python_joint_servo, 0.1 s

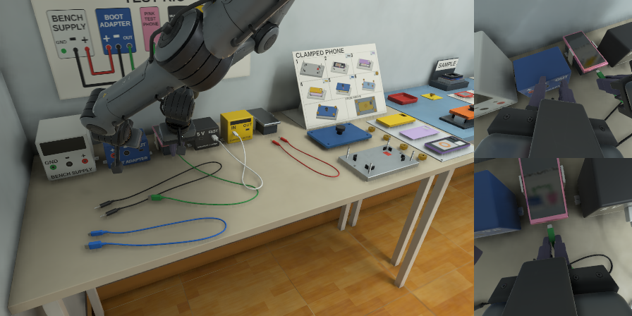R joints 28 9 -62 66 -35 -84 149, 449 -99 46, 24 -41 -88, -86 -50 0, 11. L joints 44 6 -66 34 -37 17 1, 570 -50 98, 20 -79 -58, -97 -8 -23, 29. Torso joints 622. Base. Camera 173 738 543, 8 -85 -52, -99 -10 1
right.servo_j([0.485, 0.162, -1.090, 1.154, -0.610, -1.465, 2.608])
right.gripper.move(0.011)
left.servo_j([0.776, 0.107, -1.159, 0.596, -0.652, 0.292, 0.026])
left.gripper.move(0.029)
torso.move(0.622)
base.move(0.000, 0.000, 0.000)

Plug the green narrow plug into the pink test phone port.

right.servo_j([0.482, 0.165, -1.085, 1.161, -0.612, -1.467, 2.607])
right.gripper.move(0.000)
